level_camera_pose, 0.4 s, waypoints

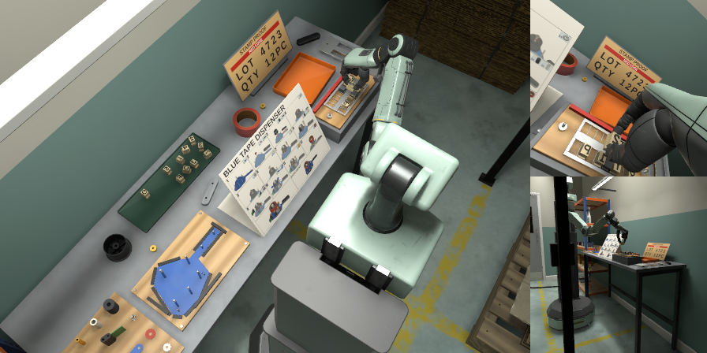R 271 1256 1086, -3 100 1, -77 -3 63, 7, tips 20 37 148, 22 73 150, 8 54 76, -13 52 67. Base. Camera 2296, -2 87 50, 100 2 0
R568814522497600501423497563007t500500500i500500500m500500500r500500500 B500500500

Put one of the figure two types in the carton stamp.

R568832521498600502423497563000t502512497i502488497
